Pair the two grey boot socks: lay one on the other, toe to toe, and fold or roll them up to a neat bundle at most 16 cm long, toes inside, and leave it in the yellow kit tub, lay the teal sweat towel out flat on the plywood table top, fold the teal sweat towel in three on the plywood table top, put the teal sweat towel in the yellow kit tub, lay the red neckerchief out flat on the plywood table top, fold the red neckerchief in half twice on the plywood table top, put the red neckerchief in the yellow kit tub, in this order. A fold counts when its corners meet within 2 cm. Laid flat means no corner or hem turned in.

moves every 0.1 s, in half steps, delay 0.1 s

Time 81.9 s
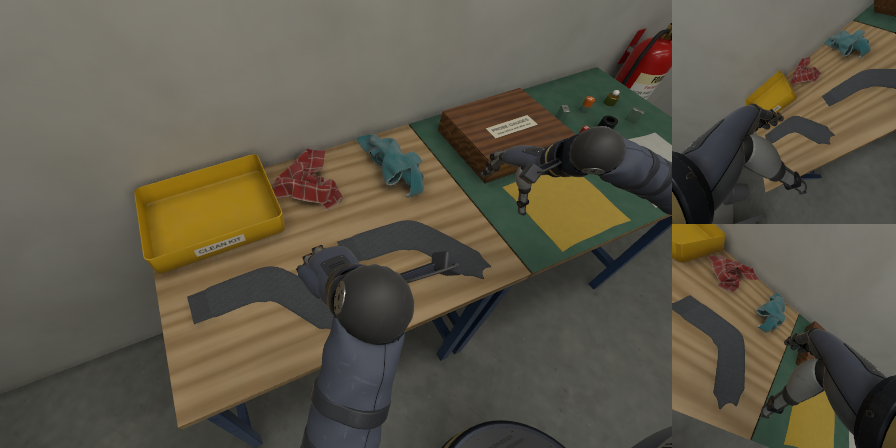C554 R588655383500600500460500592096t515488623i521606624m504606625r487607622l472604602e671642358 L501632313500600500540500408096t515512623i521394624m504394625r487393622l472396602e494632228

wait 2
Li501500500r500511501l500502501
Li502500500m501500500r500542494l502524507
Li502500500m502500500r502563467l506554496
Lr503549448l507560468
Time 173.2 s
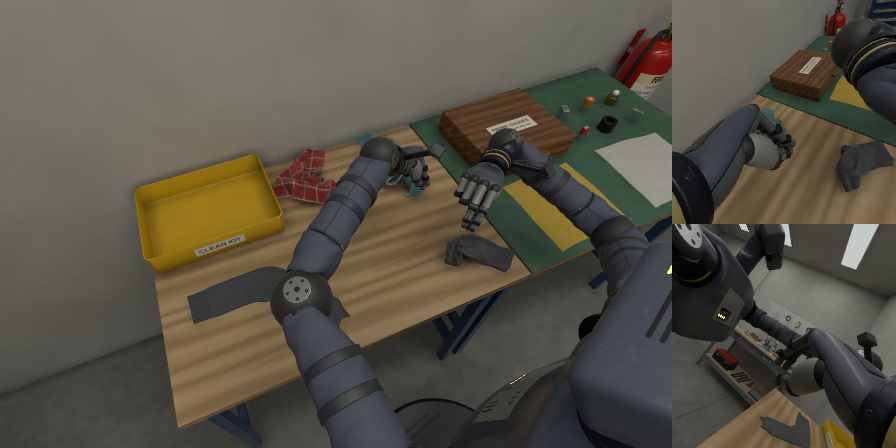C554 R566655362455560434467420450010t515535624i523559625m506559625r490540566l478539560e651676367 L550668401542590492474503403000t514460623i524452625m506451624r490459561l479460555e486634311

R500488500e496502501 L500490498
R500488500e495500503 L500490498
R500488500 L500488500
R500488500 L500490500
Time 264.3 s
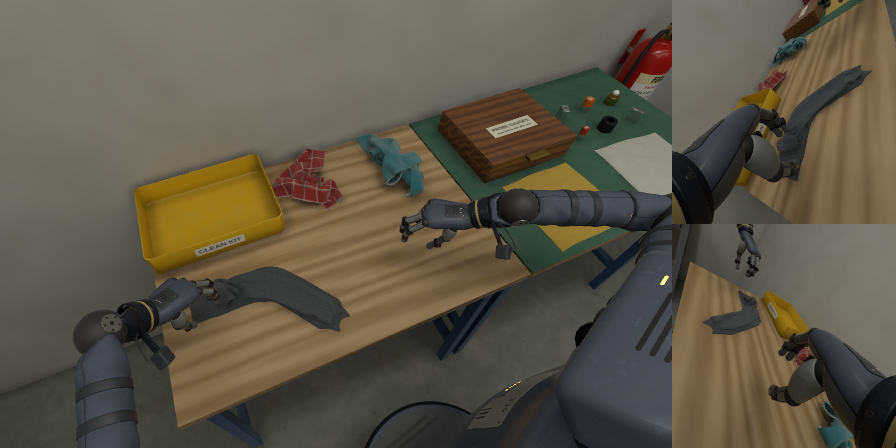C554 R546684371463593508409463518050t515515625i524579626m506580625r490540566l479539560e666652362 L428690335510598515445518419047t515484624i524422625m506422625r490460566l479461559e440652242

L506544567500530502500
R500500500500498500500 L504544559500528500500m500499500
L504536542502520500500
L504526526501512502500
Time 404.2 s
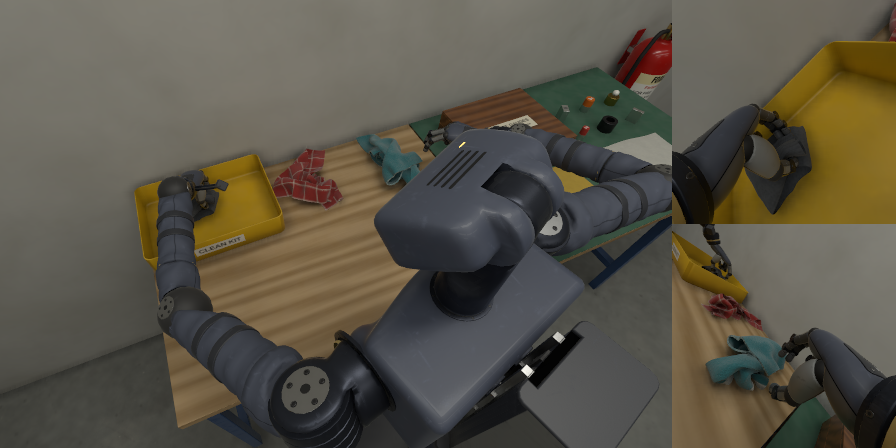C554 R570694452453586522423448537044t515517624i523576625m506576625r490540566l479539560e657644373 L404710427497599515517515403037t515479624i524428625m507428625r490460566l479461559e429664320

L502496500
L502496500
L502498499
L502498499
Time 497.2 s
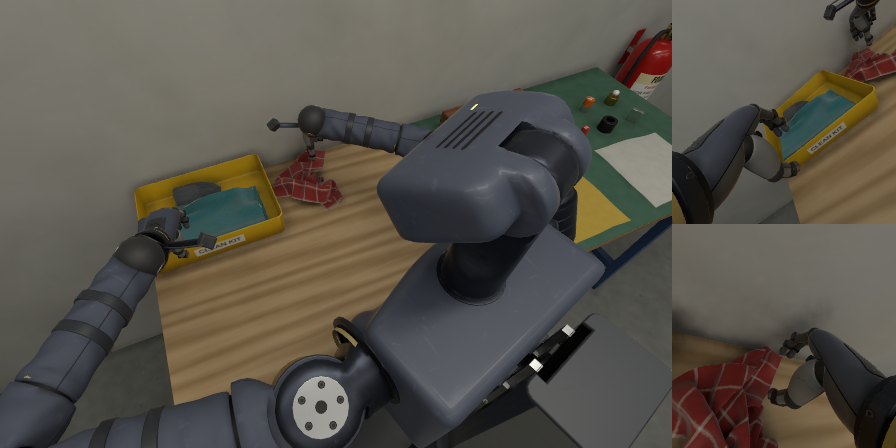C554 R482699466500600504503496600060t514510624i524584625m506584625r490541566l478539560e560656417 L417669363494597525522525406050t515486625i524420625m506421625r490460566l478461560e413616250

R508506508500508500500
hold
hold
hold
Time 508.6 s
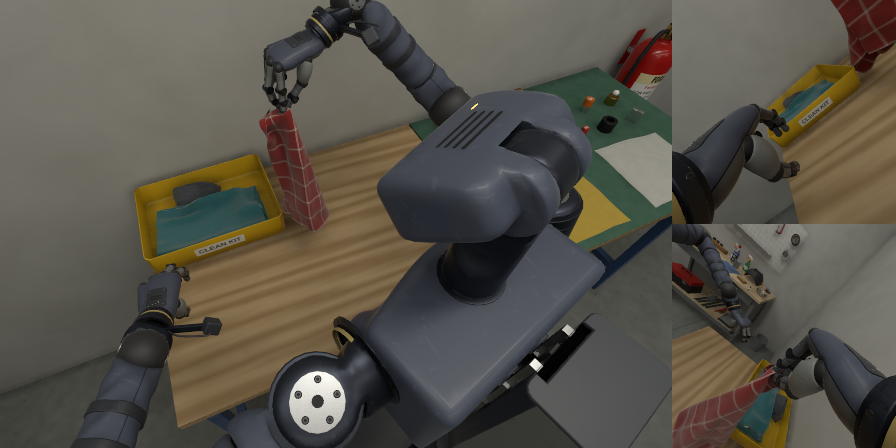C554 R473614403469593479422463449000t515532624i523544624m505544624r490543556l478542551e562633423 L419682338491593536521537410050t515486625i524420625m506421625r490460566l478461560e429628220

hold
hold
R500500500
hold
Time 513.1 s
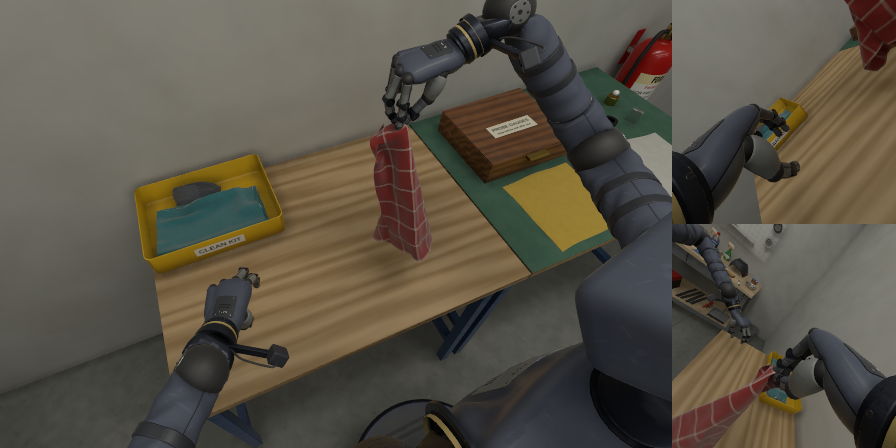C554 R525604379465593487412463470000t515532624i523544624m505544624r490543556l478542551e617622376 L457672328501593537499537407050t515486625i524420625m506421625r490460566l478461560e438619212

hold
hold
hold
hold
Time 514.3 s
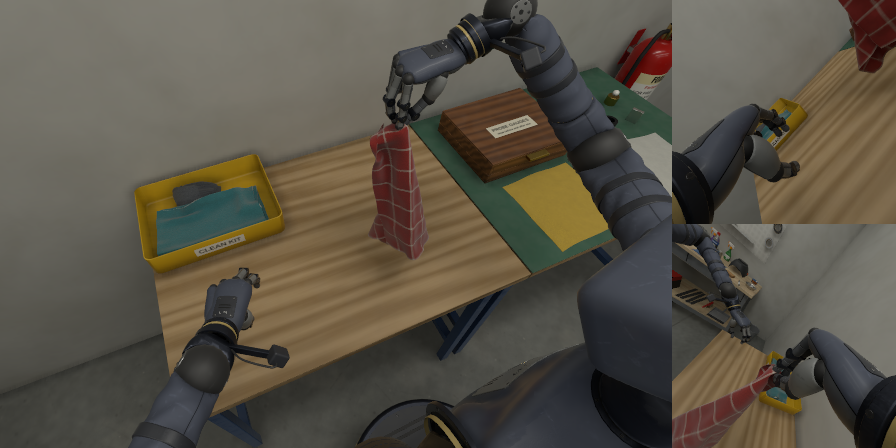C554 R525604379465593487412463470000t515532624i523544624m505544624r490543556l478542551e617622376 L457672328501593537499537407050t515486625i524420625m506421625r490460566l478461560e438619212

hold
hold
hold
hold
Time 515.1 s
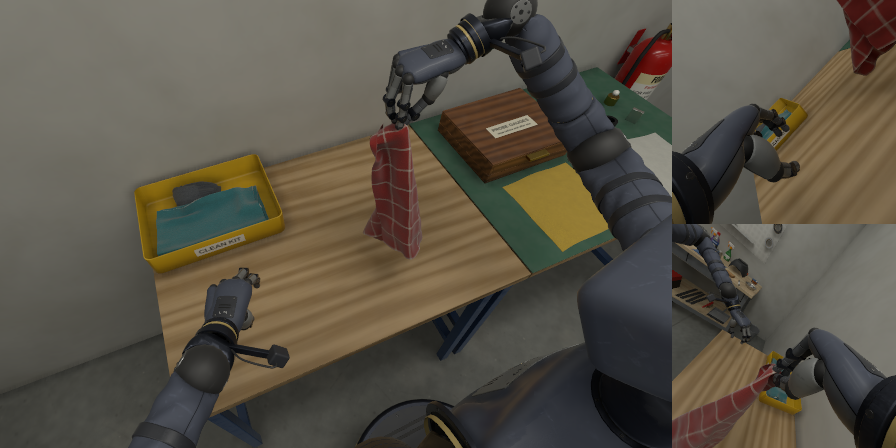C554 R525604379465593487412463470000t515532624i523544624m505544624r490543556l478542551e617622376 L457672329501593537499537407050t515486625i524420625m506421625r490460566l478461560e438619212

hold
hold
hold
hold
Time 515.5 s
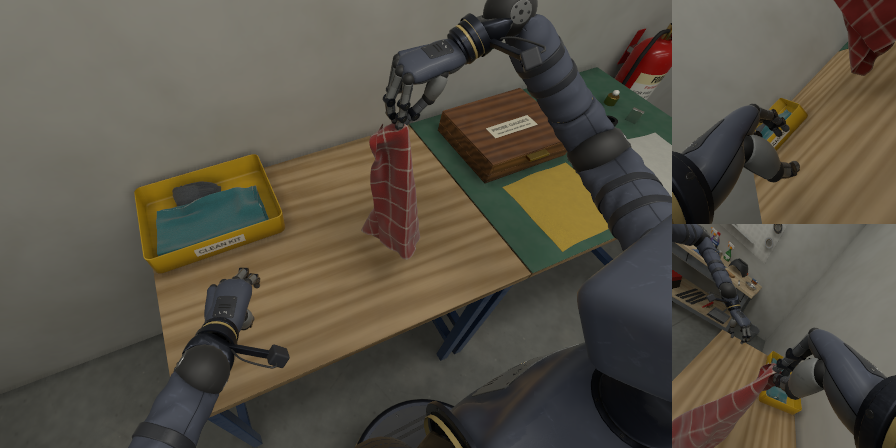C554 R525604379465593487412463470000t515532624i523544624m505544624r490543556l478542551e617622376 L457672328501593537499537407050t515486625i524420625m506421625r490460566l478461560e438619212

hold
hold
hold
hold
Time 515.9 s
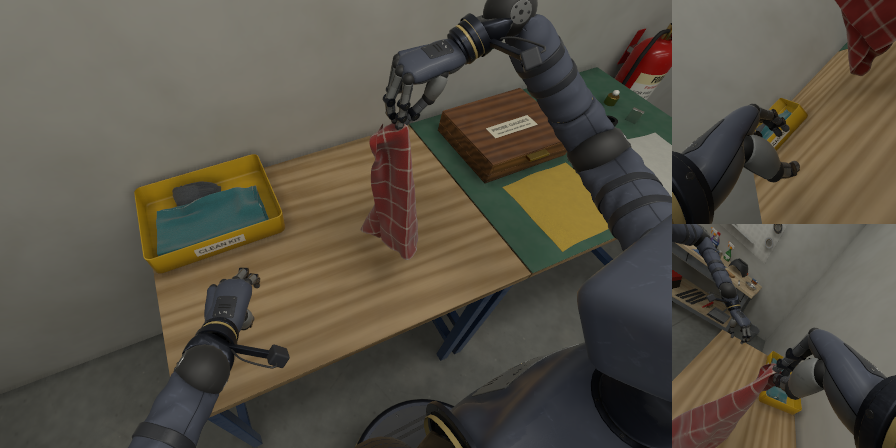C554 R525604379465593487412463470000t515532624i523544624m505544624r490543556l478542551e617622376 L457672328501593537499537407050t515486625i524420625m506421625r490460566l478461560e438619212

hold
hold
hold
hold
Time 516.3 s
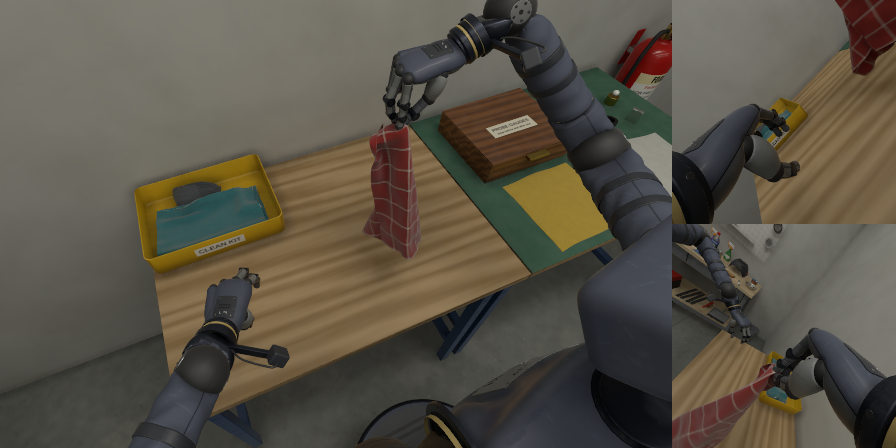C554 R525604379465593487412463470000t515532624i523544624m505544624r490543556l478542551e617622376 L457672328501593537499537407050t515486625i524420625m506421625r490460566l478461560e438619212

hold
hold
hold
hold
hold
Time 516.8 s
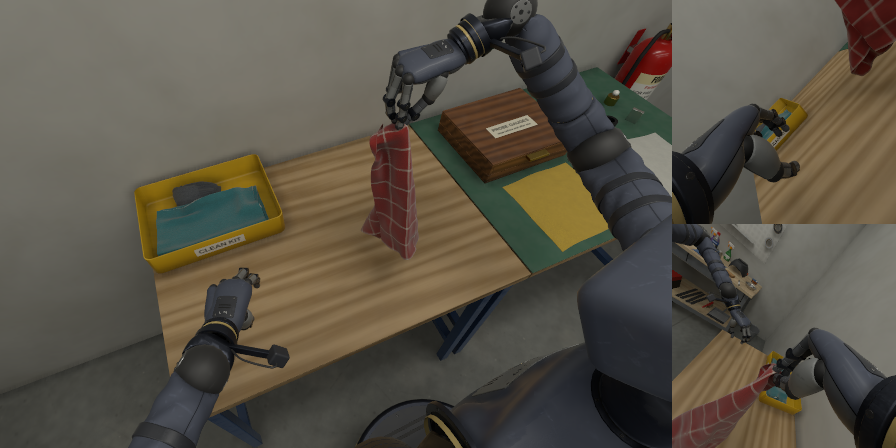C554 R525604379465593487412463470000t515532624i523544624m505544624r490543556l478542551e617622376 L457672328501593537499537407050t515486625i524420625m506421625r490460566l478461560e438619212

hold
hold
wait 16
L501500502499502496500t500497500i500503500m500503500
L504500507498502491500t500495500i500505500m500505500
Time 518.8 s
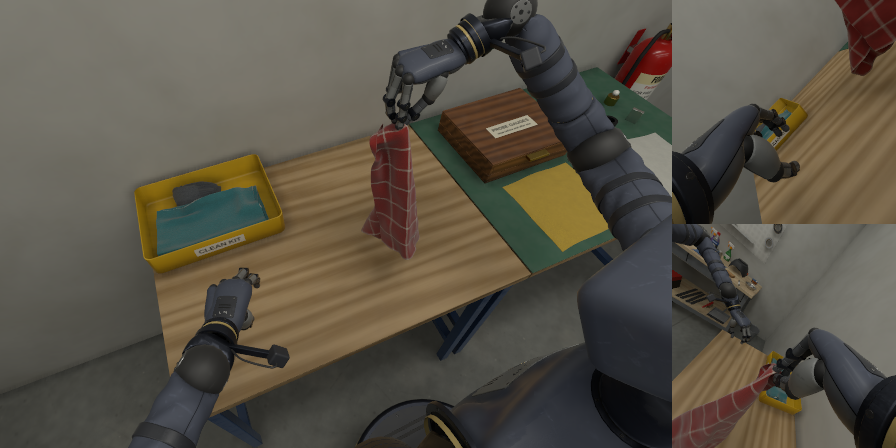C554 R525604379465593487412463470000t515532624i523544624m505544624r490543556l478542551e617622376 L457672329501593537499537407050t515486625i524420625m506421625r490460566l478461560e438618212

L509502515495504486500t500495500i500505500m500505500
L512502519491508479500t500499500i500502500m500501500
L513504524490510475500t500495499i500502500m500502500r500500499
L514502526489510470500t500497500i500502500m500502500
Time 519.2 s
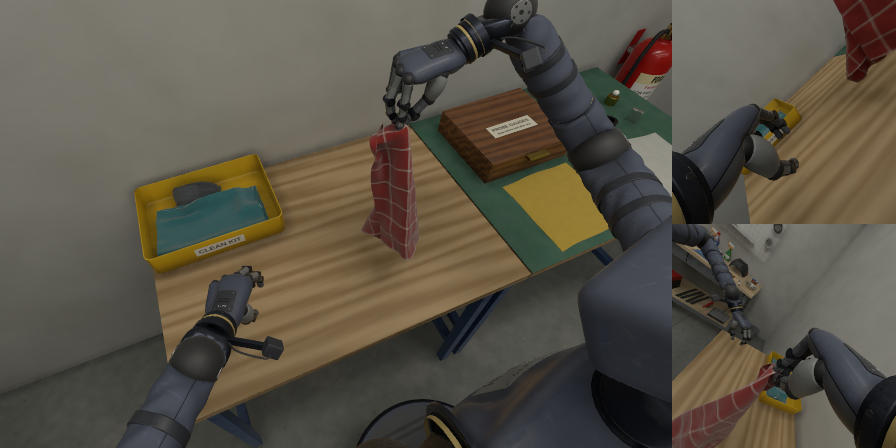C554 R525604379465593488412463470000t515532624i523544624m505544624r490543556l478542551e617622376 L459672332514593533499533406041t515481625i524425625m506426625r490460566l478461560e435616218

L516504527489510468500t500496499i500503499
L515504529489510468500t500501500i500501500
L515504529488510468500t500501500r500500501
L517502529488510466500
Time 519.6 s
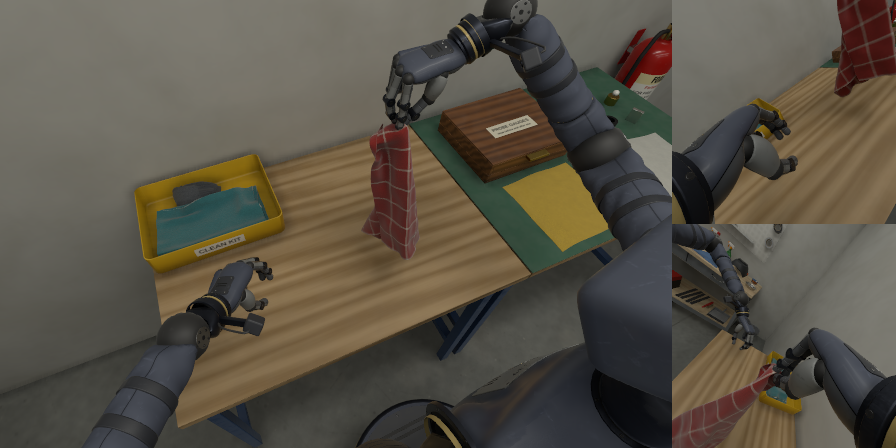C554 R525604379465593488412463470000t515532624i523544624m505544624r490543556l478542551e617622376 L463673337537590523498526403036t515478624i524428625m506428625r490460566l478461560e432614229

L517504529490510466500
L517504529489510468500
L518504527489510468500
L518506527489510468500
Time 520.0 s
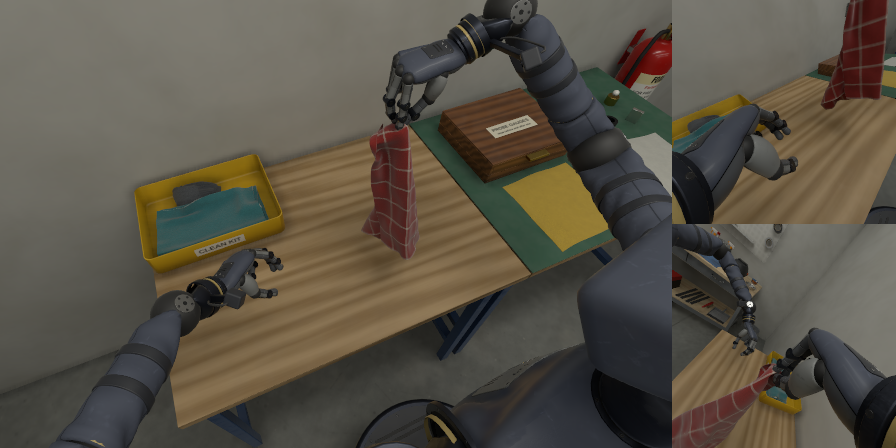C554 R525604379465593488412463470000t515532624i523544624m505544624r490543556l478542551e617622376 L467674343559580512496518402036t515479624i524427625m506428625r490460566l478461560e430615241

L517506529489510468500e499528553
L521506530488510468500e501538552
L528508530488510468500e504540549
L533512531489508468500e508544551
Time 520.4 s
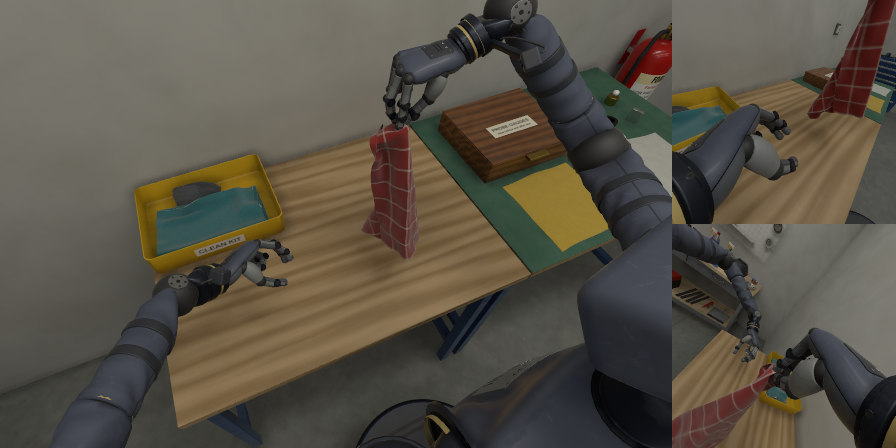C554 R525604379465593488412463470000t515532624i523544624m505544624r490543556l478542551e617622376 L472674349577564501492511401036t515479624i524427625m506428625r490460566l478461560e430623252

L545516532489510468500e512552557
L556518533489510468500e517560554
L563520535489510468500e524566553
L567522536488510468500e532572553
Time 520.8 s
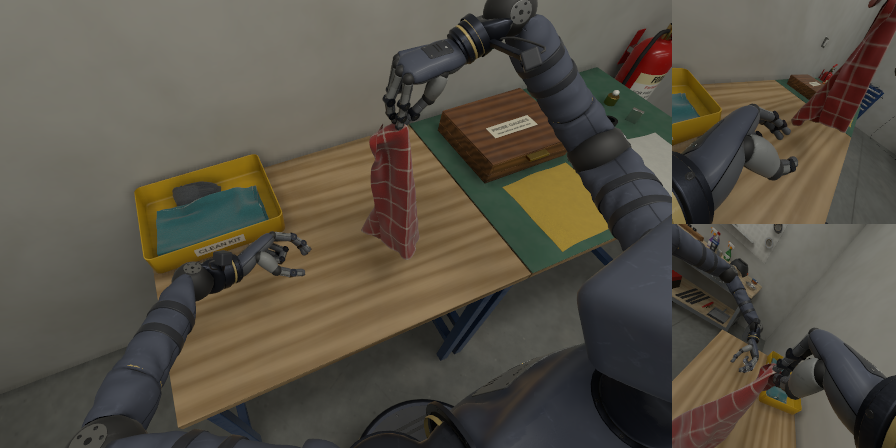C554 R525604379465593488412463470000t515532624i523544624m505544624r490543556l478542551e617622376 L483677356589544490486506401036t515479624i524427625m506428625r490460566l478461560e434635264

L570522534488510468500e538574553
L568522532489510470500e543572550
L561520530490508473500e544564544
L553516526492506475500e544558538
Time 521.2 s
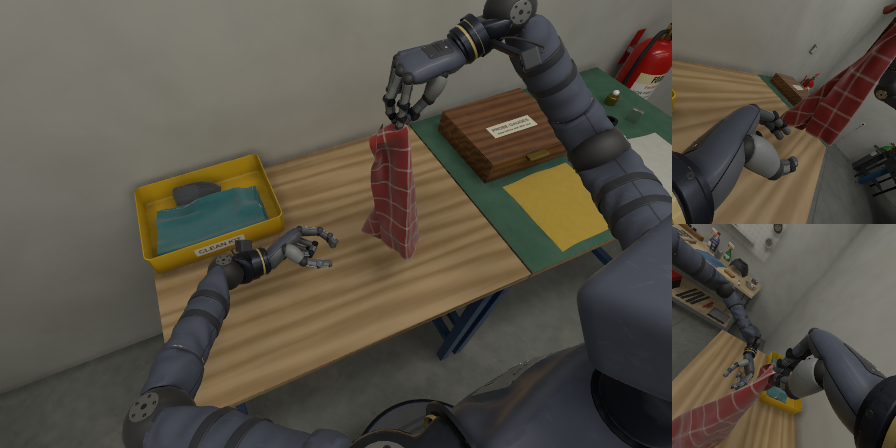C554 R525604379465593488412463470000t515532624i523544624m505544624r490543556l478542551e617622376 L498681363596521480479501402036t515479624i524427625m506428625r490460566l478461560e442650275

L539512518494504482500e535542525
L524508510497504489500e525528517
L511502505
hold
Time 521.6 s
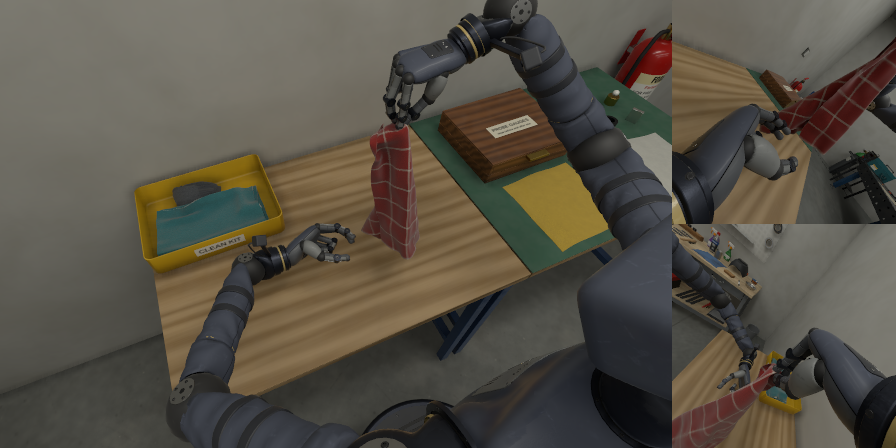C554 R525604379465593487412463470000t515532624i523544624m505544624r490543556l478542551e617622376 L505683366597509476476500403036t515479624i524427625m506428625r490460566l478461560e448657279

L500500500
hold
hold
L508500500
L516500500e507512498
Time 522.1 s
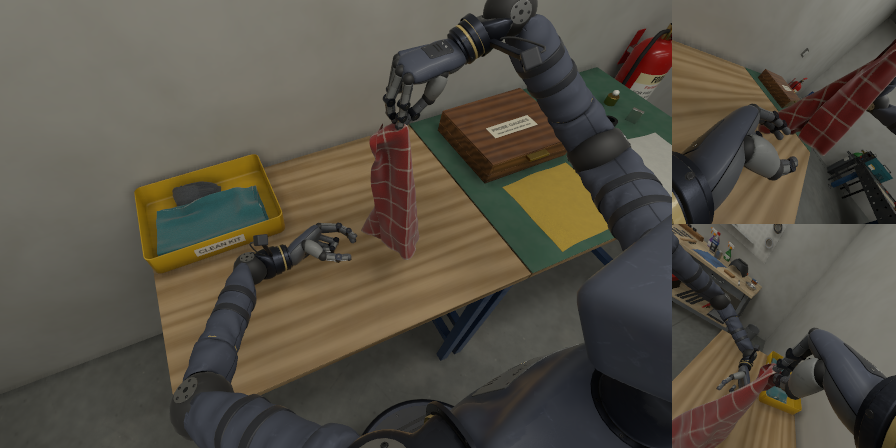C554 R525604379465593487412463470000t515532624i523544624m505544624r490543556l478542551e617622376 L506683366597509476476500403036t515479624i524427625m506428625r490460566l478461560e448657279

L529502501e513520497
L536500503e515522498
L538500504e517524498
L538500504e519524499
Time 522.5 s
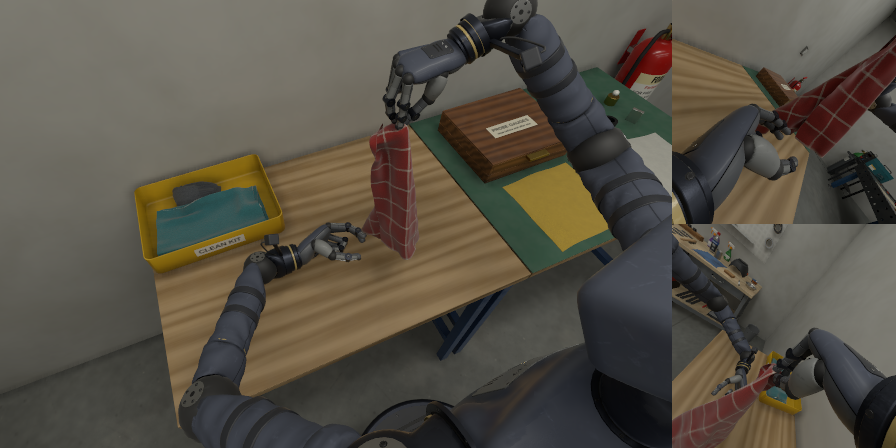C554 R525604379465593487412463470000t515532624i523544624m505544624r490543556l478542551e617622376 L513683367597509476476500403036t515479624i524427625m506428625r490460566l478461560e451661279

L536502503e519524499
L535498501e517522496
L532496498e512518495
L526492494e506512493
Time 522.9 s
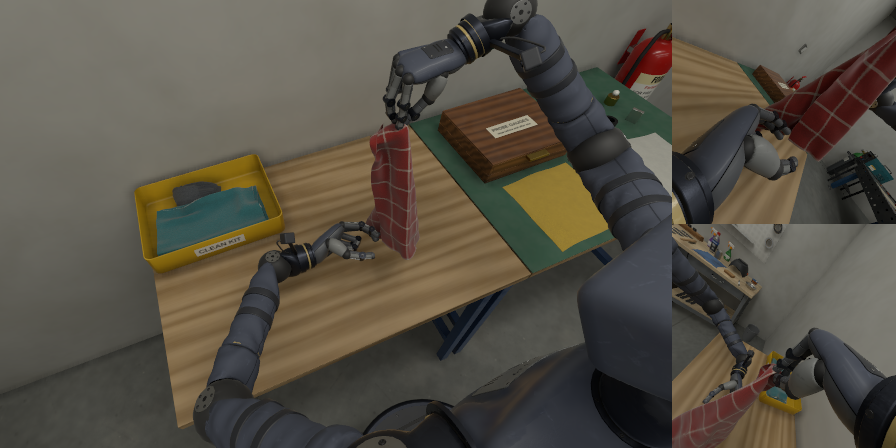C554 R525604379465593487412463470000t515532624i523544624m505544624r490543556l478542551e617622376 L520683367597509476476500403036t515479624i524427625m506428625r490460566l478461560e455666278

L523490491e502506492
L517486490
L514486487
L510484486
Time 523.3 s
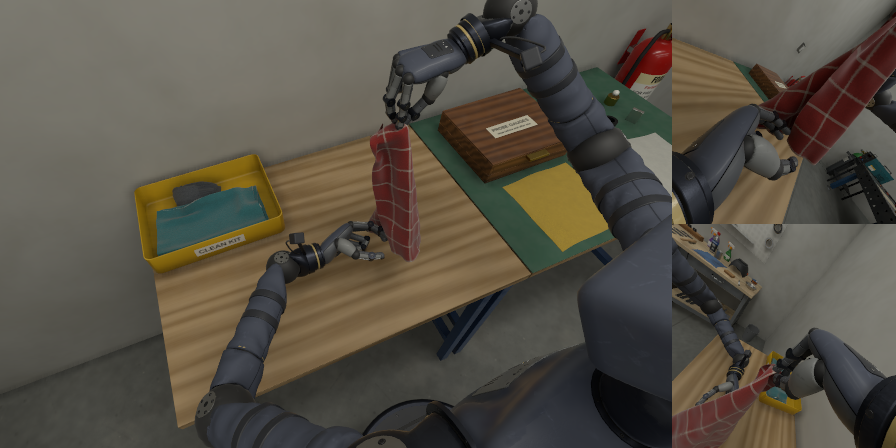C554 R525604379465593487412463470000t515532624i523544624m505544624r490543556l478542551e617622376 L524680365597509476476500403036t515479624i524427625m506428625r490460566l478461560e454666277

L507484487
L504488493t500496500i500504500m500504500
L504494499t500495500i500505500m500505500
L503498503i500505500m500505500
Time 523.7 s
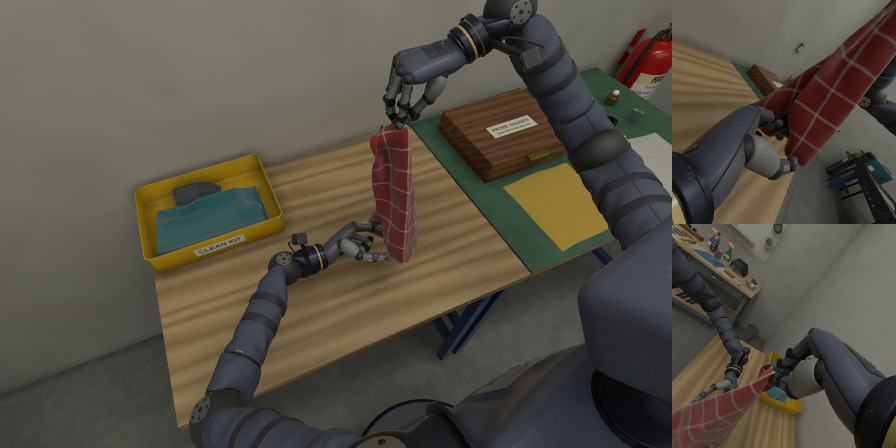C554 R525604379465593487412463470000t515532624i523544624m505544624r490543556l478542551e617622376 L525678364597509476476500403030t515476624i524431625m506431625r490460566l478461560e453666275

L503500505t500496500i500505500m500505500
L500500506t500496500i500505500m500505500
L500498506i500505500m500505500
L501498504t500496500i500505500m500505500
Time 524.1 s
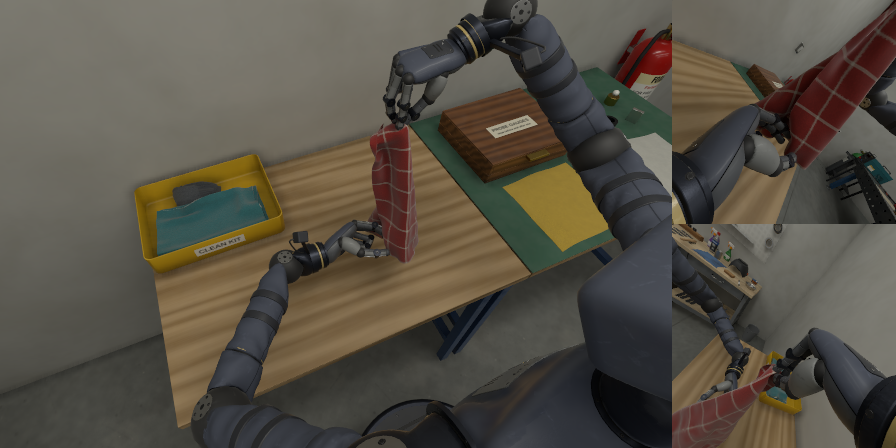C554 R525604379465593487412463470000t515532624i523544624m505544624r490543556l478542551e617622376 L525678365597509476476500403019t515471624i524437626m506437625r490460566l478461560e454666276

L503500505t500496500i500505500m500505500
L502502507t499496500i500506500m500505500
L500500506t499496500i500506500m500505500
L501500504t500496500i500506500m500505500
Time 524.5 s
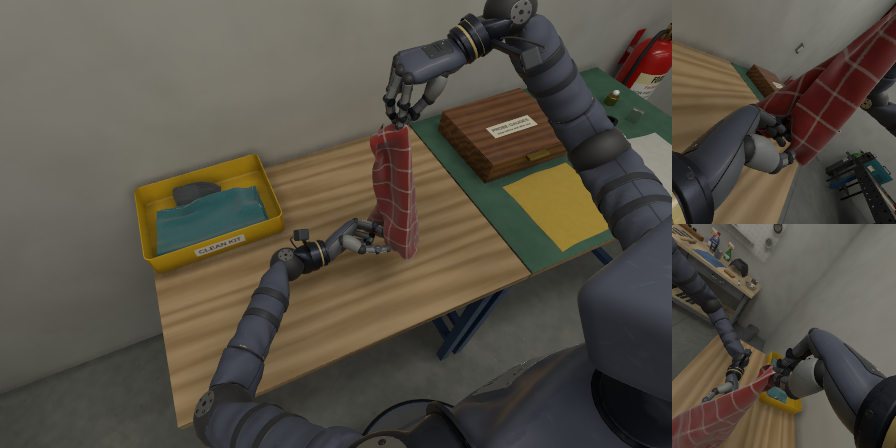C554 R525604379465593487412463470000t515532624i523544624m505544624r490543556l478542551e617622376 L526678366597509476476500403008t515467624i524444626m506443625r490460566l478461560e454666278

L503500505t500495500i500506500m500505500
L503500505t500495500i500506499m500505500
Lt500495500i500507498m500506500
Lt500495500m500506500
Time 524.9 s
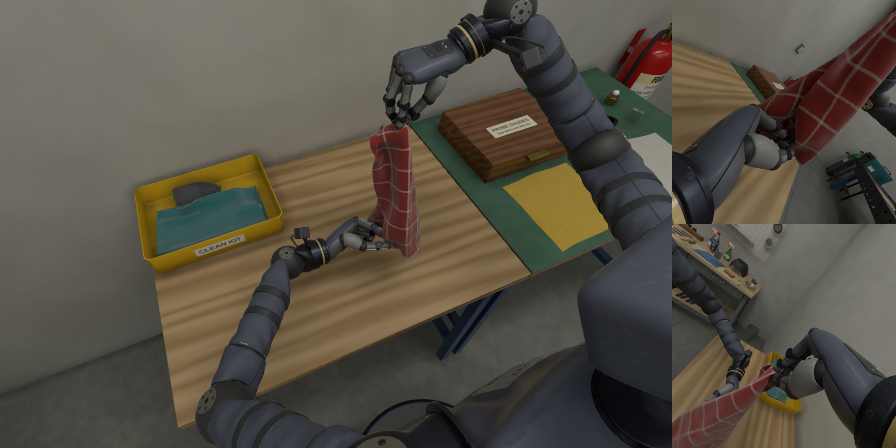C554 R525604379465593487412463470000t515532624i523544624m505544624r490543556l478542551e617622376 L526678367597509476476500403000t515463625i525450626m507449626r490460566l478461560e455666278

Lt500493500
Lt501491497i498503499m499505497r500500499
Lt501484495i497506498m499508495r500500497l501500498
Lt502480493i496509497m498511494
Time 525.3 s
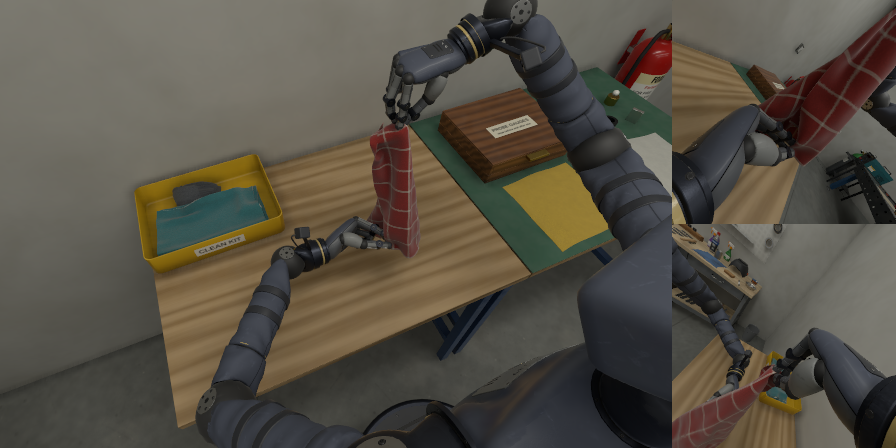C554 R525604379465593487412463470000t515532624i523544624m505544624r490543556l478542551e617622376 L526678367597509476476500403000t515463626i525451625m507451626r490460565l479461559e455666278

Lr500500497l501500497
Lr500500497
Lt502481493r500500497l501500497
Lm501507496r500500497
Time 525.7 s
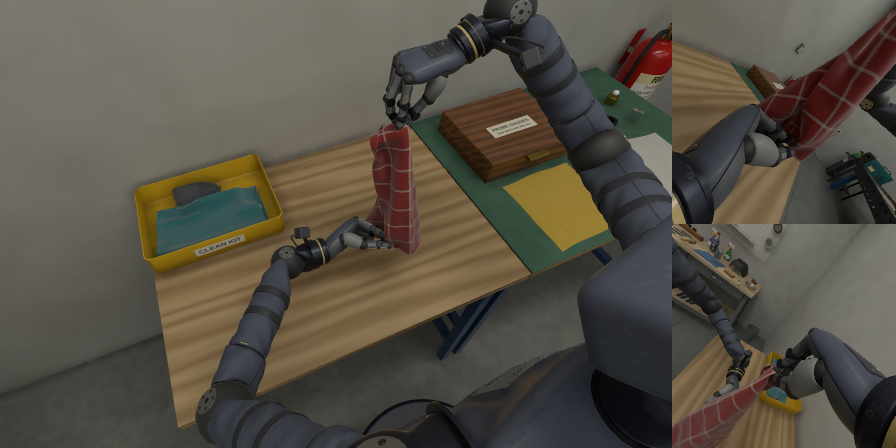C554 R525604379465593487412463470000t515532624i523544624m505544624r490543556l478542551e617622376 L526678367597509476476500403000t515462626i524451625m504453626r490460561l479461556e455666278

Lr500500497l500500498
Lr500499497l500500498
Ll500499498
Lr500499498l500499498
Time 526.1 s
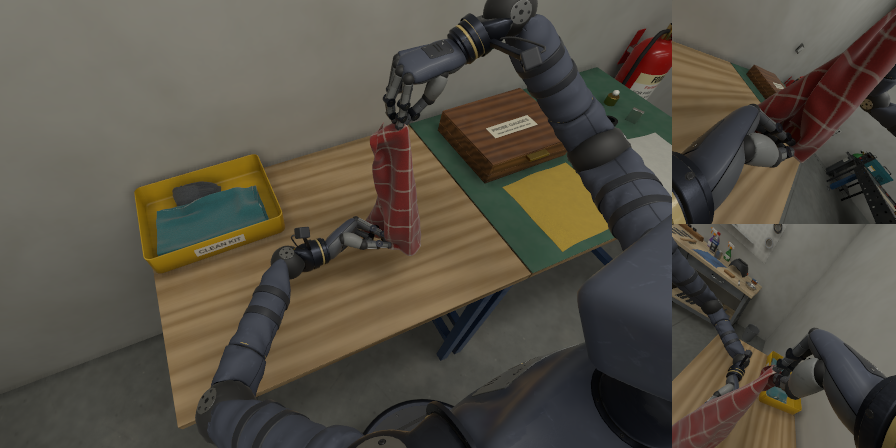C554 R525604379465593487412463470000t515532624i523544624m505544624r490543556l478542551e617622376 L526678367597509476476500403000t515462625i524451625m505453626r490459557l479460552e455666278

hold
Lr499499499l500499499
L500498500
R502500499499504498500 L493494496499498504500r500499499l500499499
R507502498499510496500 L486488490498498510500r500499499
R512504495498516493500 L473476483496496517500r500499499
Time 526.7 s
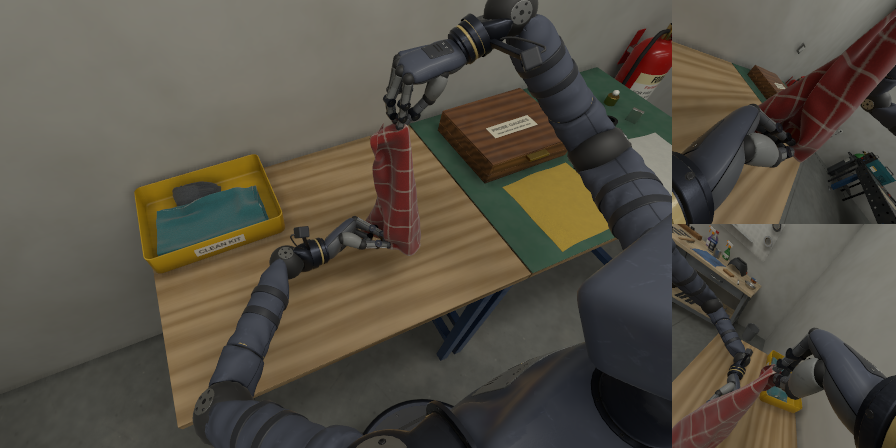C554 R526604379466593488411464473000t515532624i523544624m505544624r490543556l478542551e618622376 L525677366597512477477499403000t515462625i524451625m505453626r490458556l478459551e453664277

R518506494496524491500 L463466476494494523500
R520506495495526488500 L457462473493494527500
R520506495495526486500 L459462473493494527500
R514506495497522489500 L468470479497496522500e460438478
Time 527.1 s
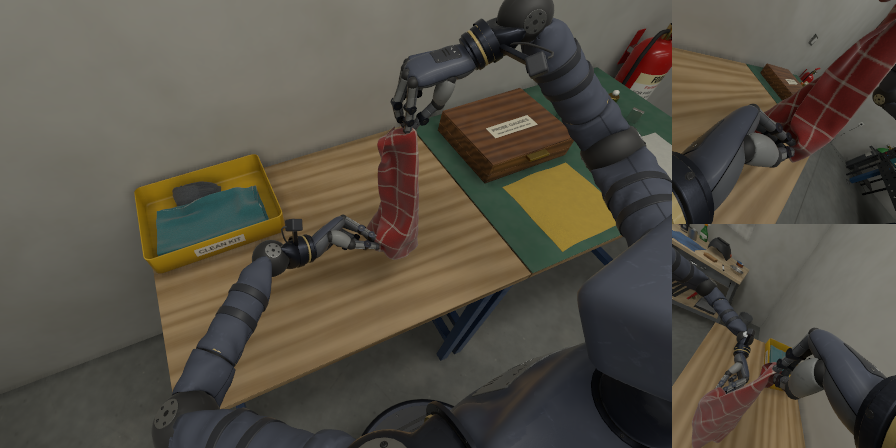C554 R530606378472595491405471491000t515532624i523544624m505544624r490543556l478542551e624620376 L516670361594529481483490402000t515462626i524451625m505453626r490457556l478458551e442651271

R509504496498514493500 L479482484496498516500
R504502499497506497500 L489490493498498508500
hold
hold
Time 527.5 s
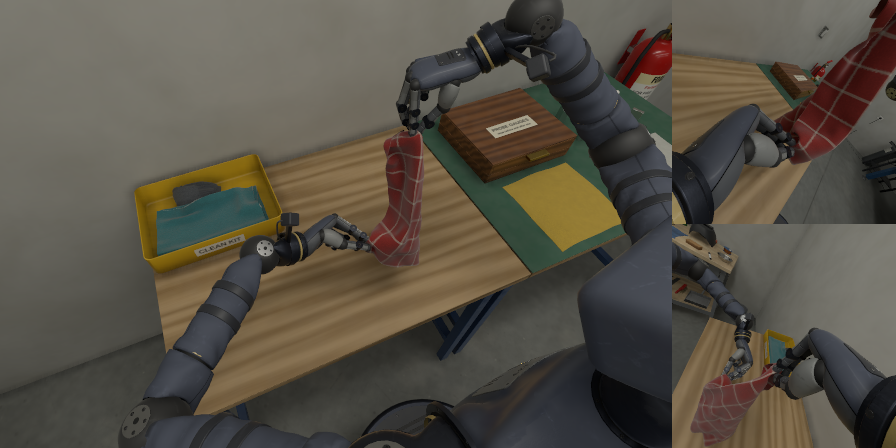C554 R531607377474596491404474498000t515532624i523544624m505544624r490543556l478542551e626619376 L513667359592535482485488402000t515462626i524451625m505453626r490457556l478458551e438645269

L500500500
hold
hold
hold
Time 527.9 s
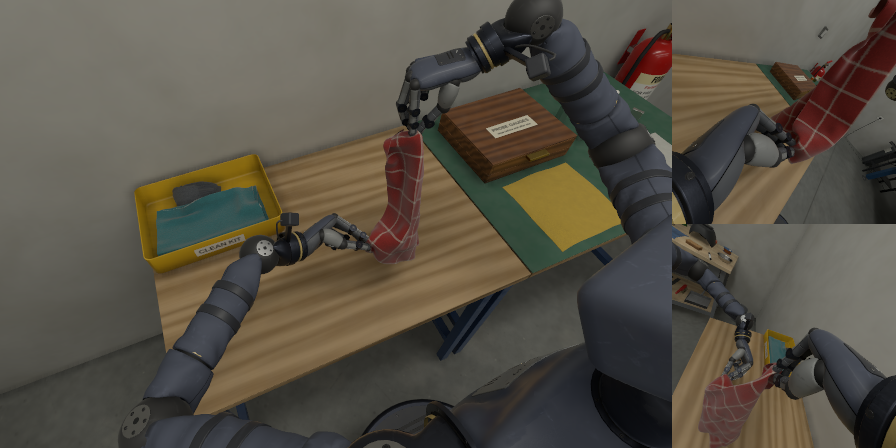C554 R531607377474596491404474498000t515532624i523544624m505544624r490543556l478542551e625619376 L513667359592535482485488402000t515462626i524451625m505453626r490457556l478458551e438645269

hold
hold
hold
hold
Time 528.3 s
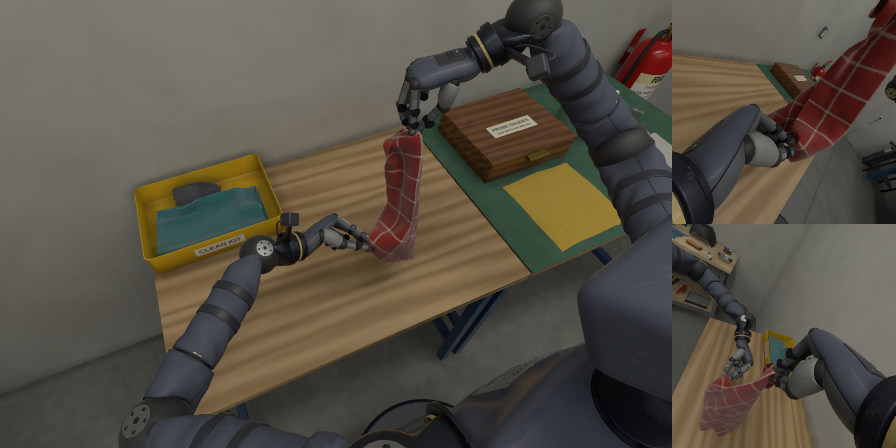C554 R531607377474596491404474498000t515532624i523544624m505544624r490543556l478542551e625619376 L513667359592535482485488402000t515462626i524451625m505453626r490457556l478458551e438645269

hold
hold
hold
R507504496500506498500 L499494496499500506500
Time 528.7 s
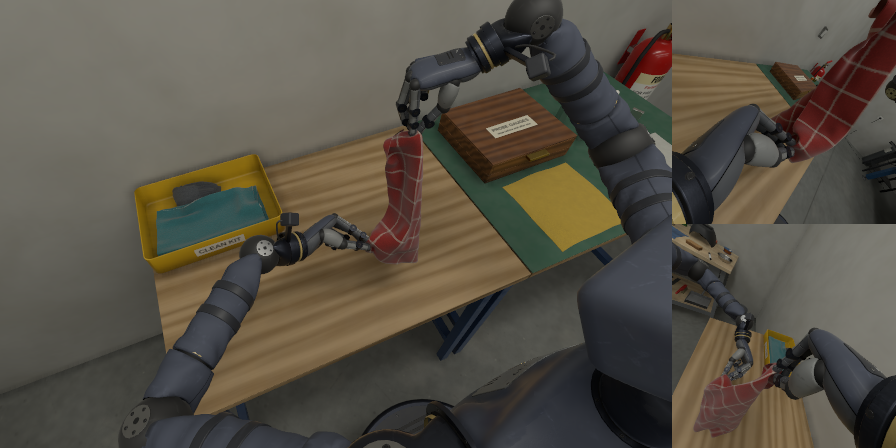C554 R531607377474596491404474498000t515532624i523544624m505544624r490543556l478542551e625619376 L513667359592535482485488402000t515462626i524451625m505453626r490457556l478458551e438645269

R516508494499512496500 L499486489497498512500
R530512489496520491500 L499474481495496519500
R539516483493526488500 L501466473494494525500
R544518480493530486500 L499460471492494531500
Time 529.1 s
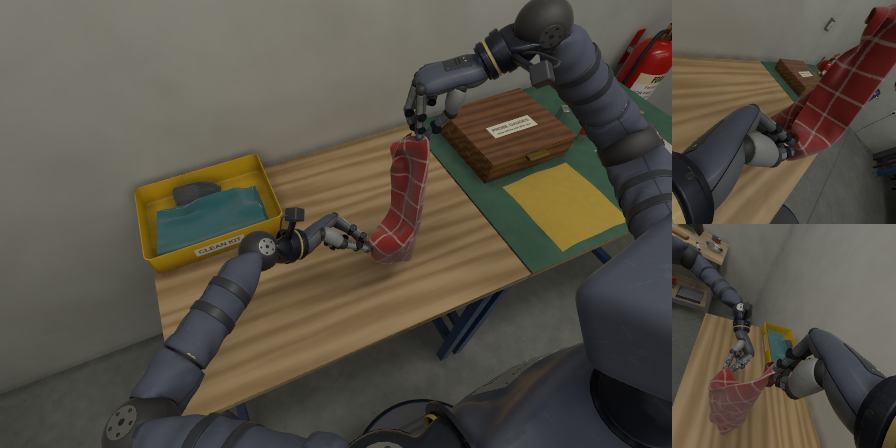C554 R537609375478597491403480512000t515532624i523544624m505544624r490543556l478542551e631619375 L513663356587546483490483402000t515462626i524451625m505453626r490457556l478458551e435636267

R546520481494530484500 L500460469492494533500
R548522483494532484500 L497458470492494533500
R548522483494532484500 L497458470492494533500
R546520481494532484500 L500460469492494533500
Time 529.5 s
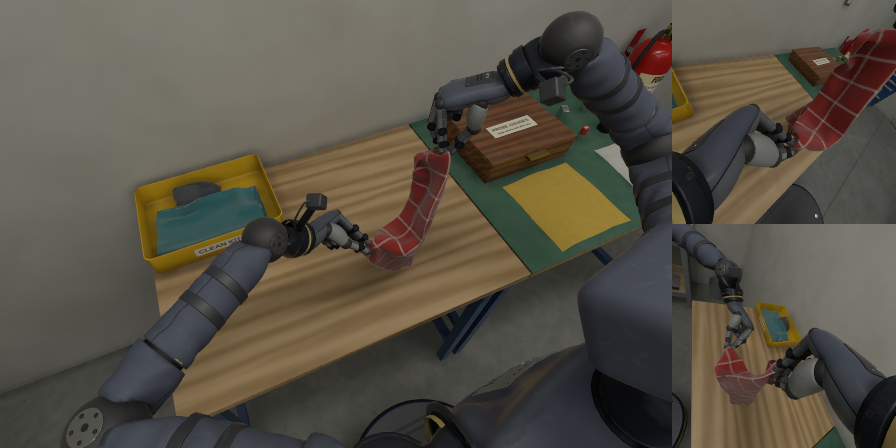C554 R547614372487599491407491535000t515532624i523545624m505544624r490543556l478542551e640617373 L512655349574565483499475403000t515462626i524451625m505453625r490457556l478458551e432623266

R546520481492532483500 L500460469492494533500
R546522481492532483500 L499460471492494533500
R548522483494532484500 L501460471492494533500e504444517
R548522483494532484500 L502460469492494533500e509442523
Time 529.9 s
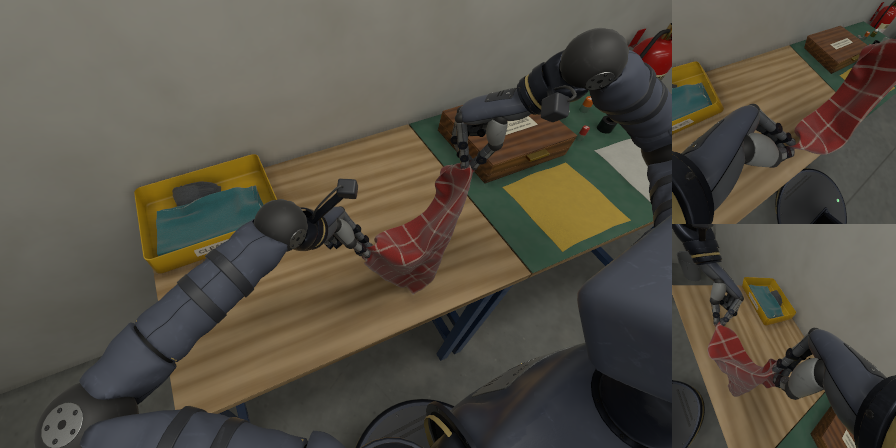C554 R558619367496599488418504557000t515532624i523545624m505544624r490543556l478542551e646614371 L511647343558580482511471405000t515462626i524451625m505453625r490457556l478458551e432612268

R548522483492532483500 L502460469492494533500e510448525
R546522481492532483500 L501460471492494533500
R546522483494532484500 L501460471492494533500
R546522483494532484500e524476486 L499462471490494532500
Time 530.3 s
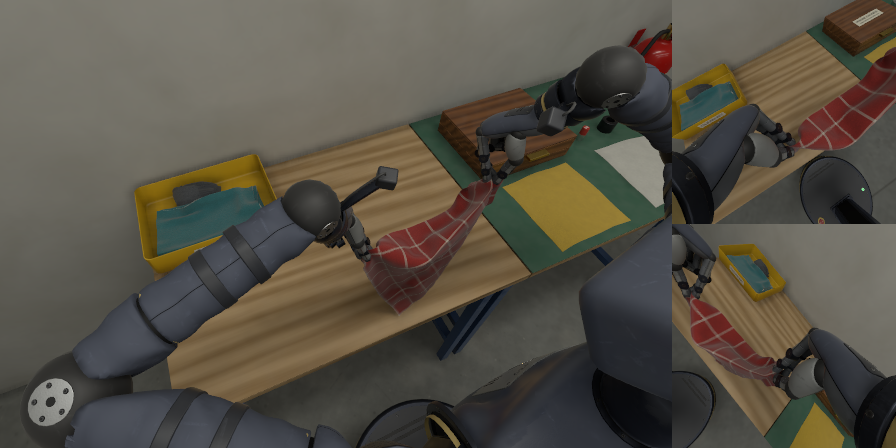C554 R568624364504598482435516574000t515532624i523545624m505544624r490543556l478542551e651612368 L510639336538590480523470408000t515462626i524451625m505453625r490457556l478458551e434601273

R548522483492532483500e532468481 L499462471490494532500
R546520483492530483500e527470482 L501462471492494533500
R541518484493528486500e525476484 L503466474493496529500
R532514489496522491500e520480485 L501476480495496521500
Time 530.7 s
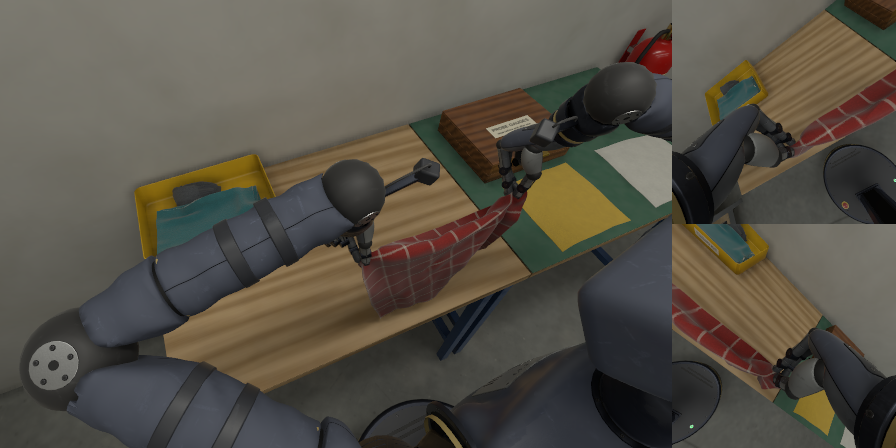C554 R578628360510596476456526586000t515532624i523545624m505544624r490543556l478542551e657606365 L510632330517595476535471411000t515462626i524451625m505454625r490457556l478458551e440590280

R520510493498514493500e513484489 L499484487494498515500
R509504496497506495500 L500492494
hold
L500500500500500500500
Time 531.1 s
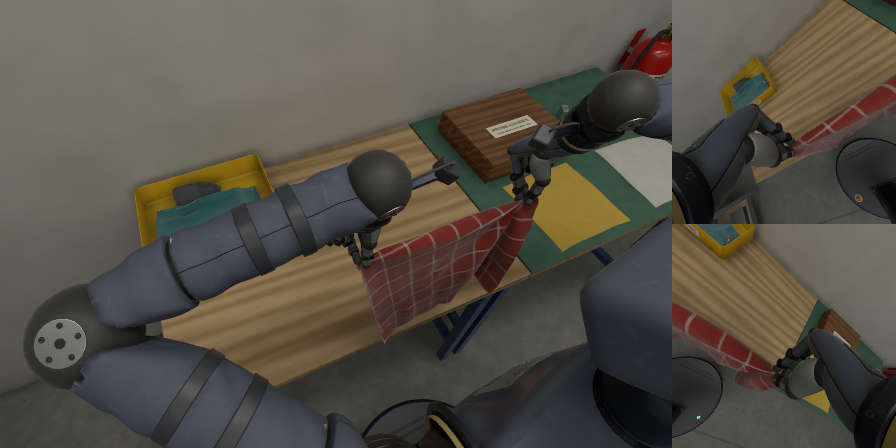C554 R581629359511596473462529588000t515532624i523545624m505544624r490543556l478542551e659604363 L509629328511596473538471412000t515462626i524451625m505454625r490457556l478458551e442586281

hold
hold
hold
hold
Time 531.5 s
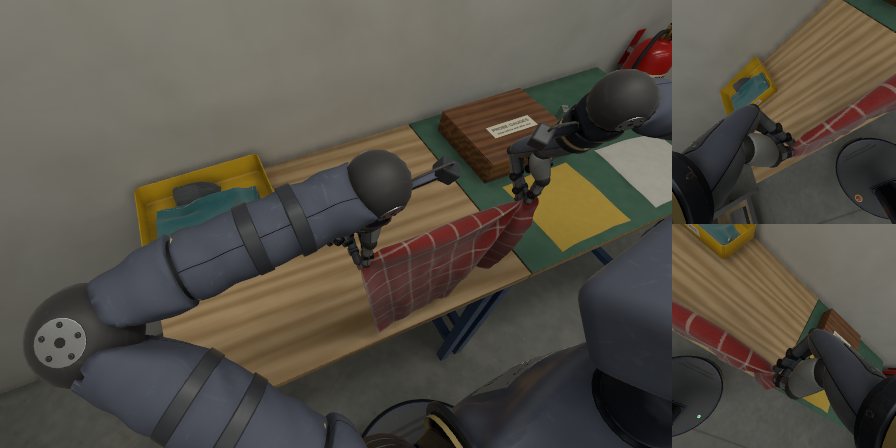C554 R581629359512596473462529588000t515532624i523545624m505544624r490543556l478542551e659604363 L509629328511596474538471412000t515462626i524451625m505454625r490457556l478458551e442586282

hold
hold
hold
hold
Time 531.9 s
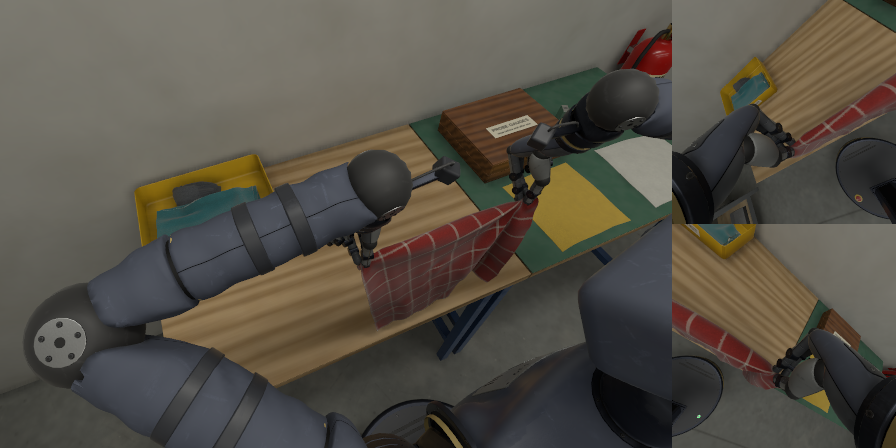C554 R581629359512596473462529588000t515532624i523545624m505544624r490543556l478542551e659604363 L509629328511596474538471412000t515462626i524451625m505454625r490457556l478458551e442586282

hold
hold
hold
hold
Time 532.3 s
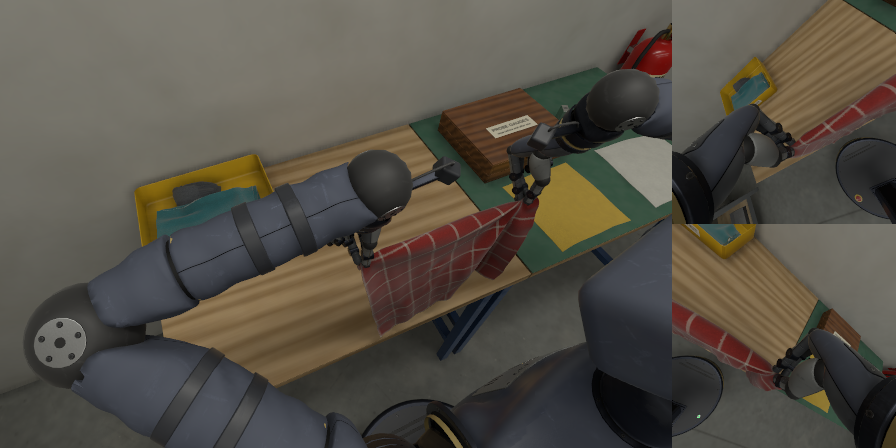C554 R581629359512596473462529588000t515532624i523545624m505544624r490543556l478542551e659604363 L509629328511596473538471412000t515462626i524451625m505454625r490457556l478458551e442586282

hold
hold
hold
hold
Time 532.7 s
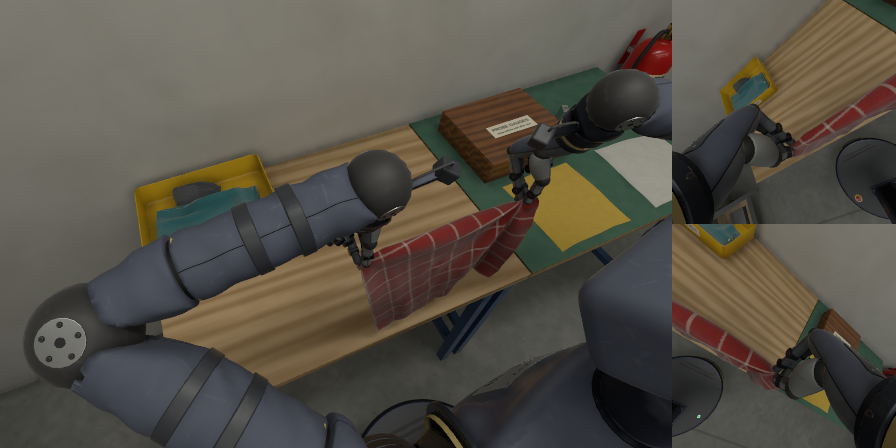C554 R581629359512596473462529588000t515532624i523545624m505544624r490543556l478542551e659604363 L509629328511596474538471412000t515462626i524451625m505454625r490457556l478458551e442586282

hold
hold
hold
hold
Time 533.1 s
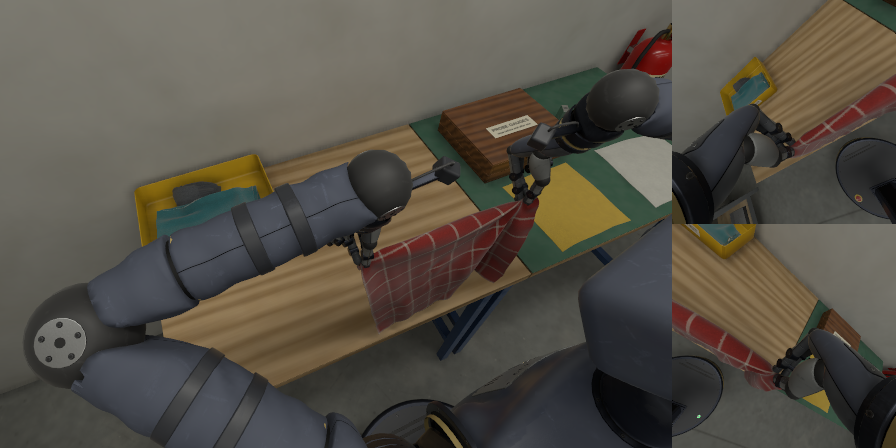C554 R581629359512596473462529588000t515532624i523545624m505544624r490543556l478542551e659604363 L509629328511596474538471412000t515462626i524451625m505454625r490457556l478458551e442586282

hold
hold
hold
hold
